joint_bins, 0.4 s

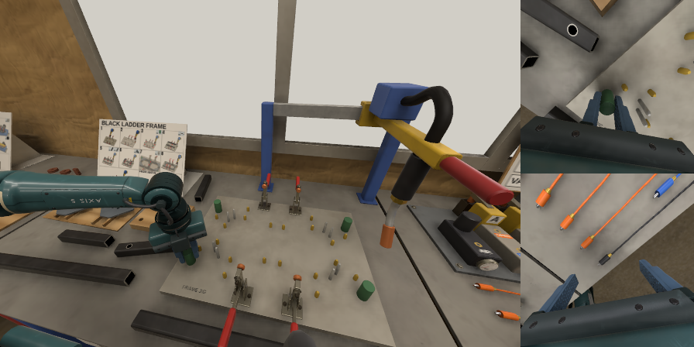R joints 103 126 -99 129 -95 95 -147, 192 -496 73, 1 0 -100, -50 -87 0, 110. L joints 102 65 -112 130 -93 78 -82, 342 249 44, 0 -1 -100, 57 -82 0, 23. Torso joints 378. Base. Camera 117 17 465, 83 16 -54, 19 -98 0

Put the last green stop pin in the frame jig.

128 128 128 128 128 128 128 255 128 128 128 128 128 128 128 84 128 128 128 128
